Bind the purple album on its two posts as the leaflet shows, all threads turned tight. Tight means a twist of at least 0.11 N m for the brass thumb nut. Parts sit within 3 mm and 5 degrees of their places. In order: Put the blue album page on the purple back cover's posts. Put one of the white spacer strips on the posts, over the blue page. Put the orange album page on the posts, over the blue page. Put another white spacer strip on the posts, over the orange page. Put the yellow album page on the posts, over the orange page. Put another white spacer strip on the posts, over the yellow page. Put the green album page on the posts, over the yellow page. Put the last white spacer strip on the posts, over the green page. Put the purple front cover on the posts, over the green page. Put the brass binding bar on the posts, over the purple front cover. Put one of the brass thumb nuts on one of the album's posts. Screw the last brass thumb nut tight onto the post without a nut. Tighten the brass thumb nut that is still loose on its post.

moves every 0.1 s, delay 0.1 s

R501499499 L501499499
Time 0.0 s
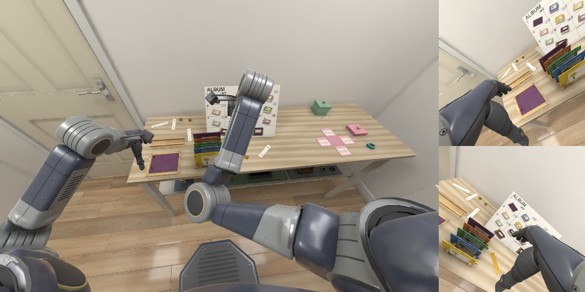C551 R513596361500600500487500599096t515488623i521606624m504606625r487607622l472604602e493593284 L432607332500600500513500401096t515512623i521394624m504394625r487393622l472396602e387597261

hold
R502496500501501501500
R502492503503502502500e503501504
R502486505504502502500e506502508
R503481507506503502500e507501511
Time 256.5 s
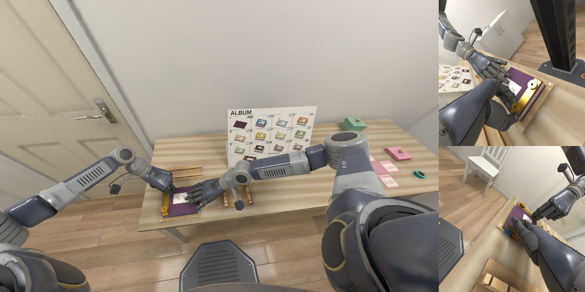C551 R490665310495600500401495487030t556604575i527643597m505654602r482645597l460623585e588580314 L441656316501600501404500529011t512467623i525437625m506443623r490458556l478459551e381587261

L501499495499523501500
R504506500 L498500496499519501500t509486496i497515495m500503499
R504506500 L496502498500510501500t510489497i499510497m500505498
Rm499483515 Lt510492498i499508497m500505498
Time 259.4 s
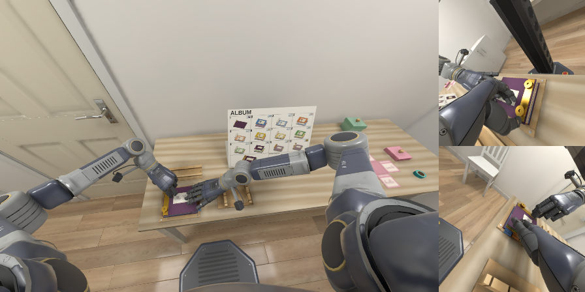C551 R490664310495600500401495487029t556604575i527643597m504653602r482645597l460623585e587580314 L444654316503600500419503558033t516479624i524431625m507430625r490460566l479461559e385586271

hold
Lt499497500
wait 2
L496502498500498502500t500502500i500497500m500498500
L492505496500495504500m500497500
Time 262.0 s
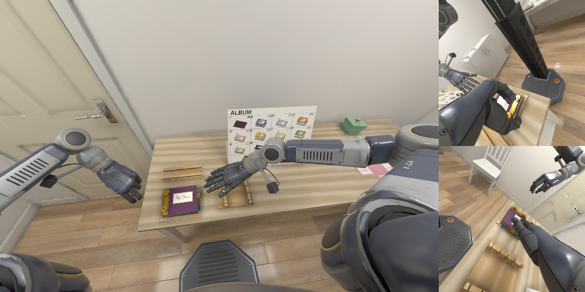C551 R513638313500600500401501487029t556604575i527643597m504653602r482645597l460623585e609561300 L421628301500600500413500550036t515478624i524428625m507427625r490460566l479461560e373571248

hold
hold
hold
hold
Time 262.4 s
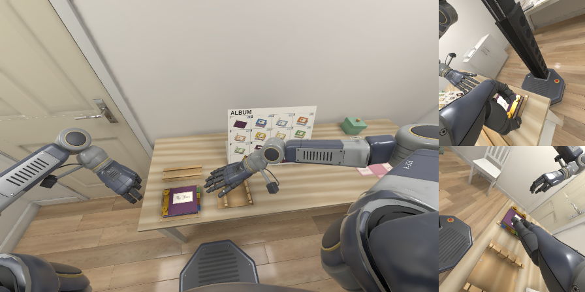C551 R513638313500600500401501487029t556604575i527643597m504653602r482645597l460623585e609561300 L421628301500600500413500550036t515478624i524428625m507427625r490460566l479461560e373571248

hold
hold
hold
hold
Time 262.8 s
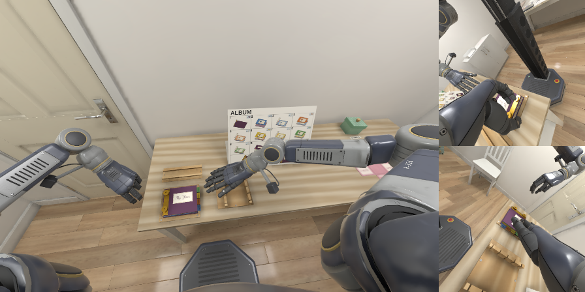C551 R513638313500600500401500487029t556604575i527643597m504653602r482645597l460623585e609560300 L421628301500600500413500550036t515478624i524428625m507427625r490460566l479461560e373571248

done
